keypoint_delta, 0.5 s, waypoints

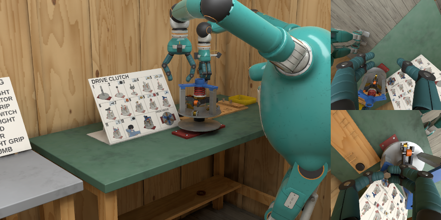R 179 378 1922, 1 100 0, 21 0 -98, 6, tips 0 -12 129, 12 11 131, -12 11 131. L 50 288 1527, -1 100 0, -100 -1 9, 50, tips 0 34 145, 12 -33 147, -12 -33 146. Base. Camera 604, 0 26 96, 100 1 0

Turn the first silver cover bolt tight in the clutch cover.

R503500499521500486478500514t500507496i500493496m500493496 L500500500496499501505499500t500500500i500500500m500500500 B500500500
